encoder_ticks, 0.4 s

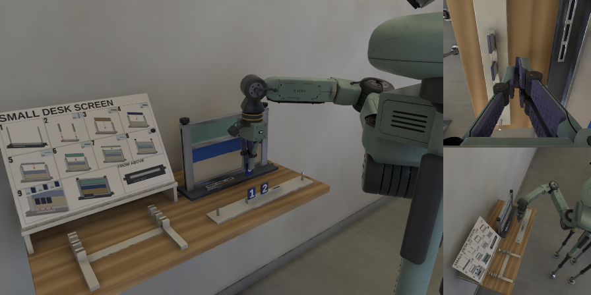R joints 58 103 -77 118 -75 93 -28, 650 26 915, 6 1 -100, 100 0 6, 4. Torso joints 615. Base. Camera -51 633 1310, 77 -54 -34, -59 -81 -3
2707,3217,1167,3392,1190,3105,1730,4,615,0,0,2048

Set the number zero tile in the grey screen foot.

2559,3232,1121,3299,1139,3070,1777,0,615,0,0,2048
